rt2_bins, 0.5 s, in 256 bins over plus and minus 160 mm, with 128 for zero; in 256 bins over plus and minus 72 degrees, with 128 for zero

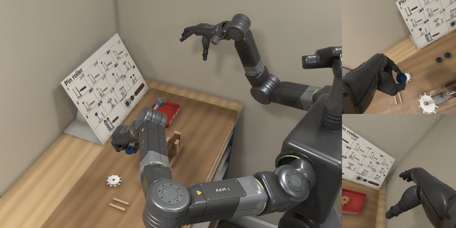R 597 -182 331, 38 -1 -92, 92 0 38, 96, tips 15 -12 123, 21 106 124, 4 106 125, -13 107 122, -28 104 102. L 521 276 189, 5 -15 -99, -96 -26 -1, 13, tips 14 -27 124, 15 -65 125, 7 -45 63, -10 -42 57, -21 -41 52. Base. Camera -148 914 1100, 47 -61 -64, -78 -62 1

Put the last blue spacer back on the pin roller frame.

0 128 128 128 128 128 128 0 128 128 128 128 128 128 128 128 128 128 128 128 128 128 128 84 98 118 128 128 129 255 128 128 128 128 128 128 128 128 128 128 128 128 128 128 128 128 128 128
